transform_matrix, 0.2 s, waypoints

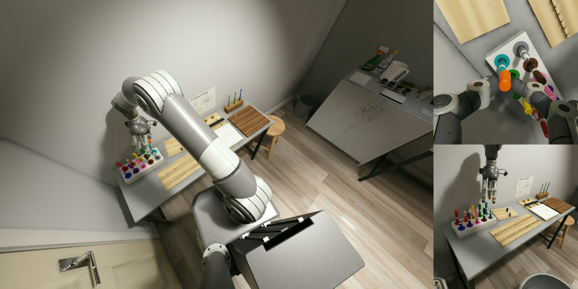R 631 319 960, -5 3 -100, -92 38 5, 12, tips 0 -20 175, 30 101 173, 0 15 177, -30 102 174. Base. Camera 3 129 1703, 48 -21 -85, -40 -92 0
matrix: -0.380 -0.924 -0.045 0.631 -0.925 0.379 0.025 0.319 -0.006 0.051 -0.999 0.960; gripper: 0.012; thumb: 0.000 -0.020 0.175; index: 0.030 0.101 0.173; middle: 0.000 0.015 0.177; ring: -0.030 0.102 0.174
base: 0.000 0.000 0.000

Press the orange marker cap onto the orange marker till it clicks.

matrix: -0.398 -0.916 -0.046 0.622 -0.917 0.397 0.026 0.372 -0.006 0.052 -0.999 0.963; gripper: 0.000; thumb: 0.000 -0.009 0.171; index: 0.030 0.096 0.175; middle: 0.000 0.000 0.172; ring: -0.030 0.099 0.175
